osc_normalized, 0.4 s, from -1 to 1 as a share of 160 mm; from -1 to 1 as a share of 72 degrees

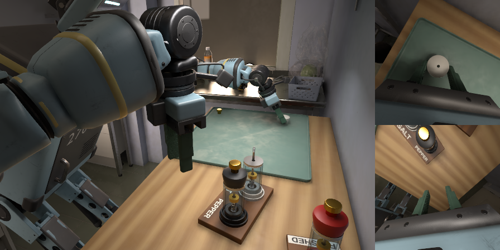R 472 -254 1040, 0 0 -100, 65 -76 0, 39. L 739 418 849, 50 3 -87, 6 -100 0, 51. Base. Camera 579 -619 1272, -22 89 -41, 98 21 -5

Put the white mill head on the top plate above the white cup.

[0.000, 0.000, 0.000, 0.000, 0.000, 0.000, 0.28, -0.019, -0.047, 0.253, 0.000, -0.001, -0.007, 0.14, 0.000, 0.000, 0.000]
